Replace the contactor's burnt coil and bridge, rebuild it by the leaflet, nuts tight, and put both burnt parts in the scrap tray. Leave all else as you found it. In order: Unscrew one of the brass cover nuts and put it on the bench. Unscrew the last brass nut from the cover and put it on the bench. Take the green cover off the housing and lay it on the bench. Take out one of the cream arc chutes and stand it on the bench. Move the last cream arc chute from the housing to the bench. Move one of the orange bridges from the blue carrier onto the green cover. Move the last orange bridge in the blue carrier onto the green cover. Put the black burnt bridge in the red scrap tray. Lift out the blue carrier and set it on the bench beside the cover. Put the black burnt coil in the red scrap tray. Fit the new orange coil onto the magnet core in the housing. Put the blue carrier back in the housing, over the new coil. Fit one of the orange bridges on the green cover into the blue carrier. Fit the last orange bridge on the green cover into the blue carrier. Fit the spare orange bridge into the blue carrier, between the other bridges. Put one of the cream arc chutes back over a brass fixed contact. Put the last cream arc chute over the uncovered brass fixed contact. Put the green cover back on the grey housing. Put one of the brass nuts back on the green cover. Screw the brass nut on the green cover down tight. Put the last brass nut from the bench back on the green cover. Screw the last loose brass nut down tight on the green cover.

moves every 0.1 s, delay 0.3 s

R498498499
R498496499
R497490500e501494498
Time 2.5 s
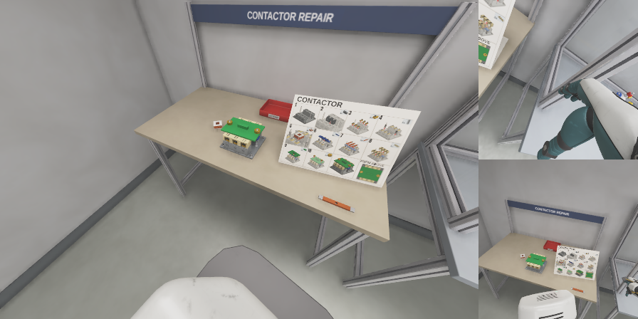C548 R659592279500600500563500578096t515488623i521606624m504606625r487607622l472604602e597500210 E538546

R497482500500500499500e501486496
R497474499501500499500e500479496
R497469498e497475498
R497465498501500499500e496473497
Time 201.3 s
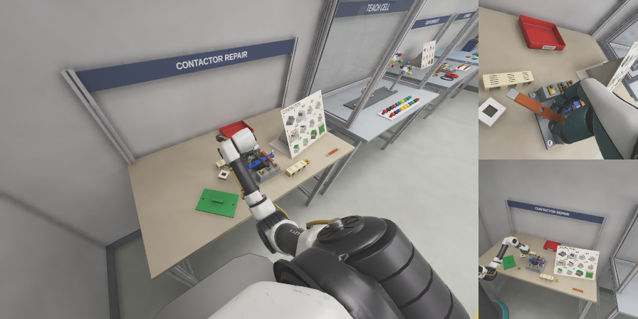C546 R504640383496600497524504597010t515533624i524559625m507559625r490543556l478542551e526628294 E468546

R482498493500480502500
R482498493500480502500
R482498493500480502500
R481498493500480501500
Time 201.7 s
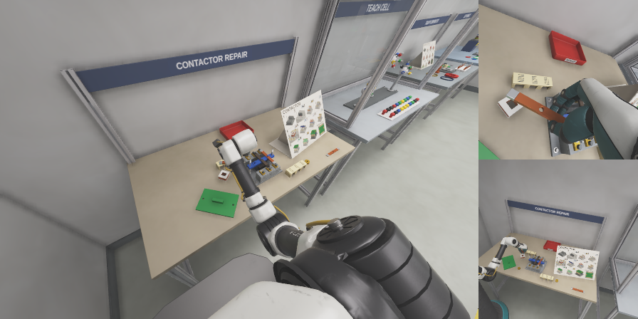C546 R497640381496600496497504600011t515533624i524559625m507559625r490543556l478542551e526628293 E469546

R481497493500480501500
R481497493499480502500
R482497493499480502500
R482498493500480502500
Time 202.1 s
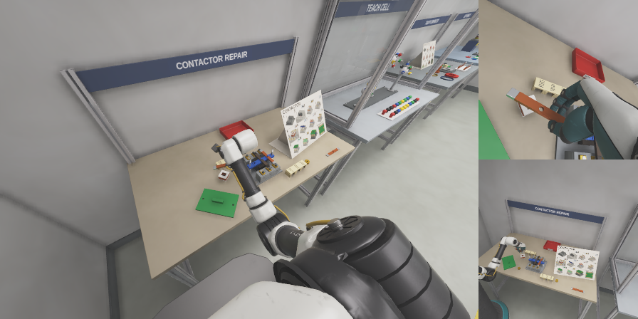C546 R490640378495600494469504595011t516533624i524559625m507558625r490543556l478542551e526628293 E468546

R481498492500480502500
R481498492500480502500
R481497493500480502500
R482498493500480501500
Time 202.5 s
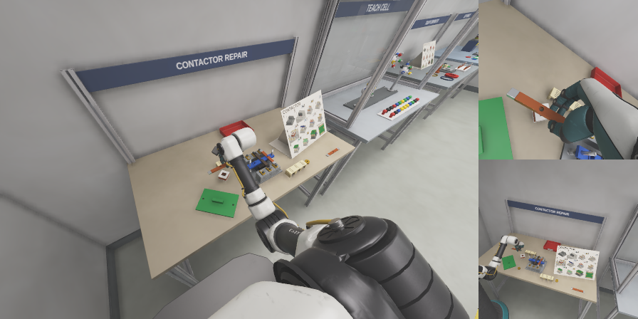C546 R483640376495600492444504583011t516533624i524559625m507558625r490543556l478542551e525627295 E468546

R482498493499480501500
R483498493499480502500
R485499494500480502500
R487500495500480502500
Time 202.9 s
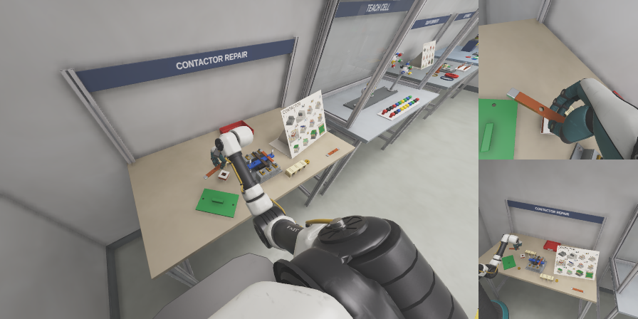C546 R475640374496600491423503564011t516533624i524559625m507558625r490543556l478542551e523625297 E468546

R488501495500481501500
R488504495500483501500
R487510494500487501500
R488521495499492501500
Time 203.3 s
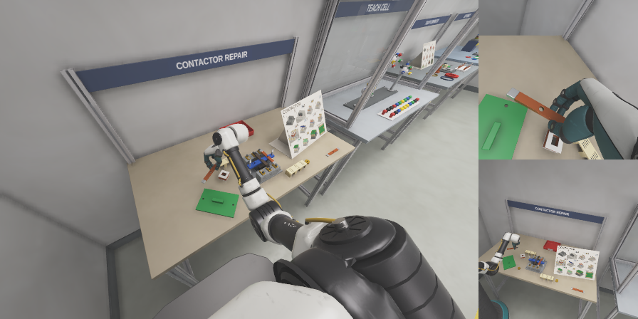C546 R469640372497599489408501540011t516533624i524559625m507558625r490543556l478542551e520622301 E468546

R490532495
R494539497
R498541498t502522492m499492497
R500534499
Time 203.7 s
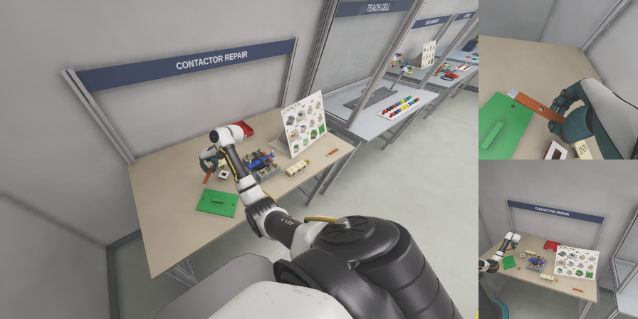C546 R464645370498599488402500522011t516533624i524559625m507558625r490543556l478542551e517621303 E468546

R500526498
R500514498
hold
hold
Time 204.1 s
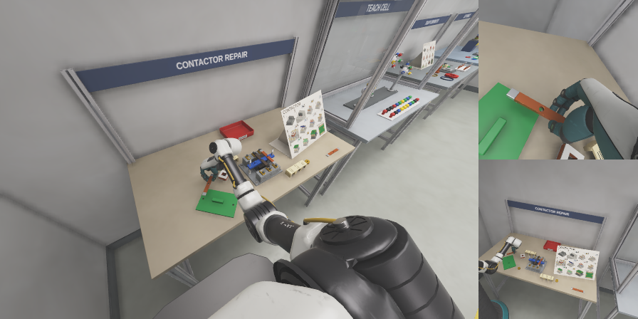C546 R463661370498599488402501521011t515533624i524559625m506559625r490543556l478542551e516622300 E468546

hold
R500505499501501500500
R500513499501502500500
R500516499
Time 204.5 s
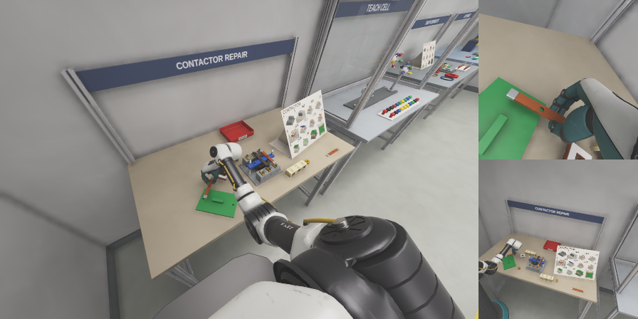C546 R463666369498599488402500521010t515533624i524559625m506559625r490543556l478542551e516623299 E468546

R500512499
R500509499
R500508498
hold
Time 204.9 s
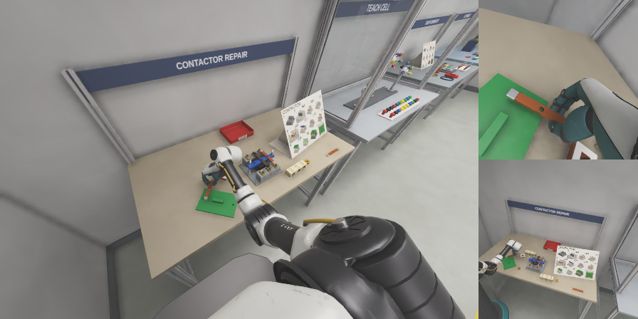C546 R463670370498599489403500523010t515533624i524559625m506559625r490543556l478542551e517623298 E468546

hold
hold
R500498499
hold
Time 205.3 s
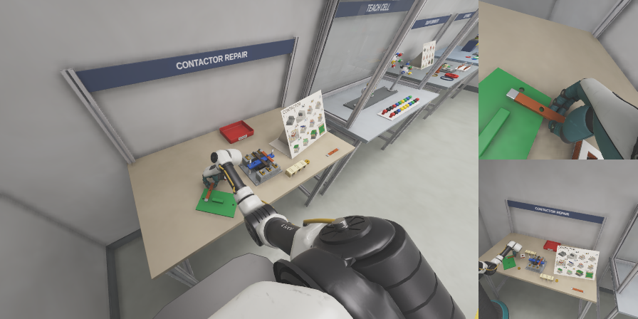C546 R463674369498599489403500523010t515533624i524559625m506559625r490543556l478542551e516624298 E468546

Rt502511497i499494498m500495498
Rt501500500i500499500m500499500
Rt500498500i500502500m500502500
Rt500497500i500504500m500505500
Rt500497500i500504500
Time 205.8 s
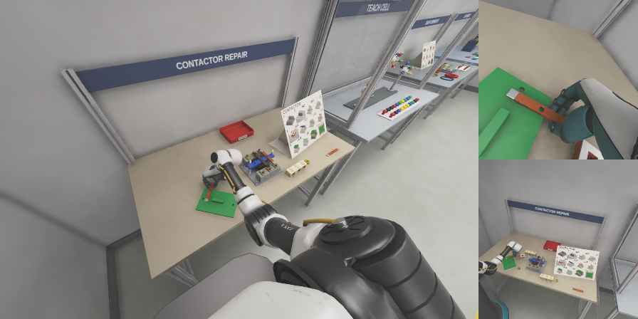C546 R463674370497599489403500523011t515533624i524559626m507559625r490543556l478542551e516624298 E468546

Ri500503500
Rt500499500i500503500m500502500r500499502l500499501
Rr500498506l501498505
Rr500499504l500499504
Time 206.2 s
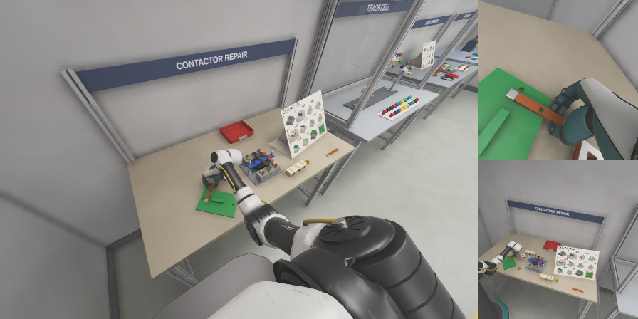C546 R463674370497599489403500523019t515529624i524563626m507564625r490543556l478542551e516623298 E468546

Rr500497504l501498504
R499495499i499500500r500498504l501498503
R499489499l501499503
R499481499
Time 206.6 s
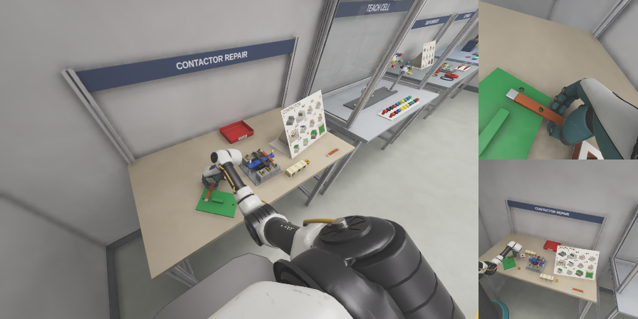C546 R463674370497599489403500523022t515528624i524565626m507565625r490541560l478540555e516623298 E468546

R500476498r500500502l500500501
R500479498r500501502l500500501
R500489498l500500501
R500496499
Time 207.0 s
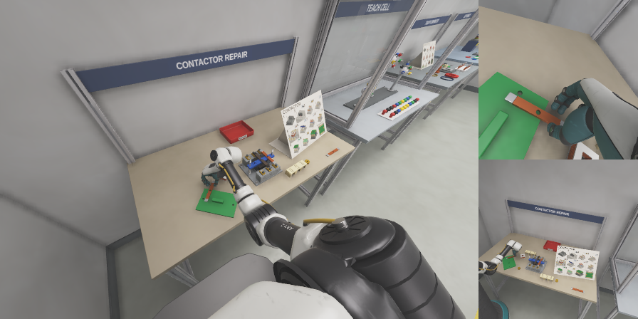C546 R463669370497599489403500523022t515528624i523565626m507565625r490539564l479539558e516623298 E468546

hold
hold
R499486499
R499473499
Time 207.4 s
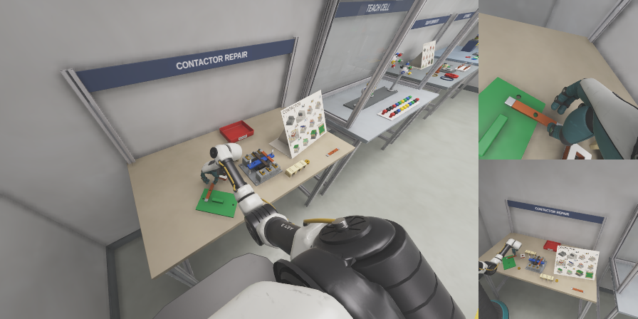C546 R463666370497599489403500523022t515528624i523565626m507565625r490540566l479539559e517623298 E468546

R499460499
R501456498
R505455500
R509461502
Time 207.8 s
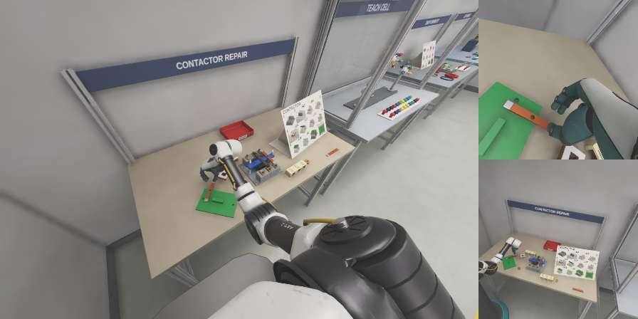C546 R463659370497599489403500523022t515528624i523565626m507565625r490540566l479539559e517623299 E468546

R512471504500504500500
R512484504500509499500
R513492503500515499500
R513494504500518499500
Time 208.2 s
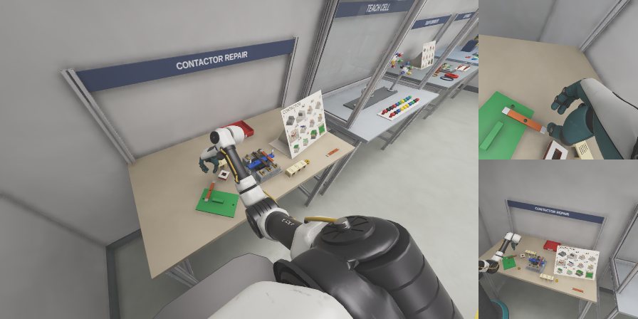C546 R466643371497599489403500523022t515528624i523565626m507565625r490540566l479539559e518621303 E468546

R516496505500519499500
R519498506500520499500
R522498508500520499500
R523498508500520498500
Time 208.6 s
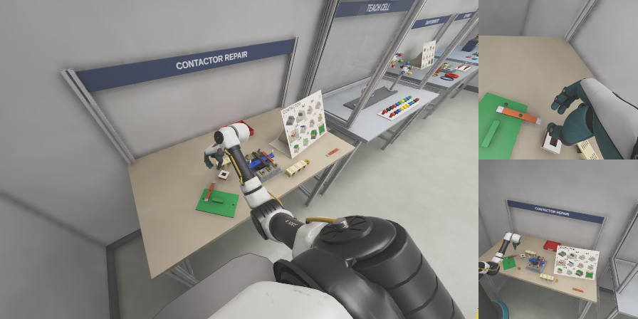C546 R471640373496599490410501543022t515528624i523565626m507565625r490540566l479539559e521622302 E468546

R523498508501519498500
R523499507501520498500
R523499507500520499500
R522499507500519499500
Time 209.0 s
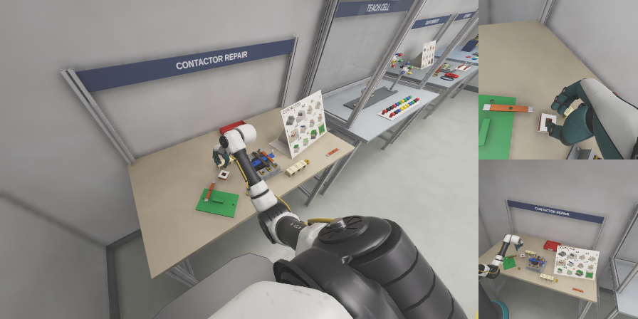C546 R480640376495599491425503566022t515528624i523565626m507565625r490540566l479539559e527624300 E468546

R523498508500519498500
R522498508501519498500
R523498508501520498500
R522498508501520499500
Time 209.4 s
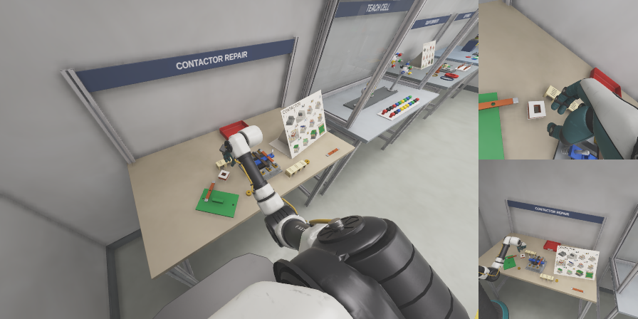C546 R489640380494600492446503584022t515528624i523565626m507565625r490540566l479539559e532626298 E468546

R523498508500520499500
R523499508500520498500
R523499508500519498500
R522499508500519498500
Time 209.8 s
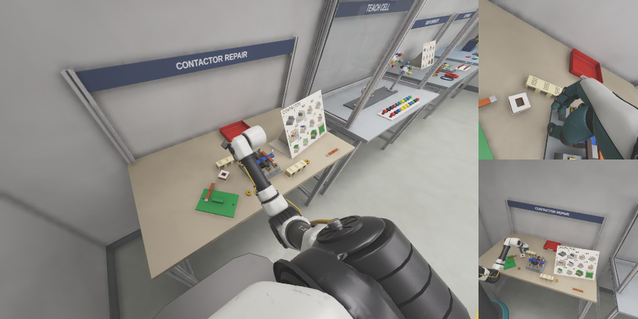C546 R498640384494600495471503596022t515528624i523565626m507565625r490540566l479539559e536626297 E468546

R522498508501520498500
R522498508501520498500
R522498507500520499500
R523498508500520499500
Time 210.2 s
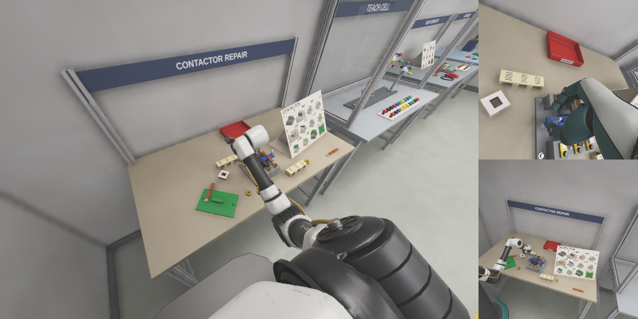C546 R508640387495600496498504600022t515528624i523565626m507565625r490540566l479539559e538626298 E468546

R523498508501519498500
R522498508500519498500
R521498508500519498500
R522498508501520498500
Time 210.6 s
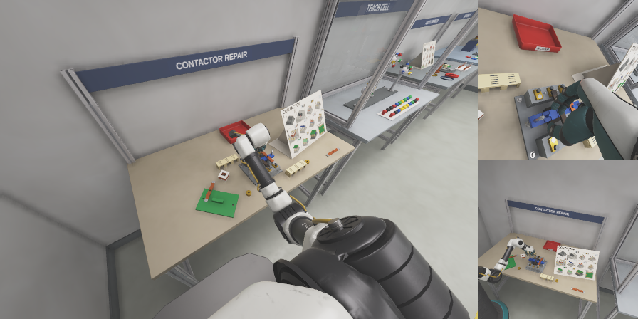C546 R517640391495600498526503596022t515528624i523565626m507565625r490540566l479539559e539624300 E468546

R523499507501520498500
R523498508500520499500
R523498508500520499500
R522498508500520499500
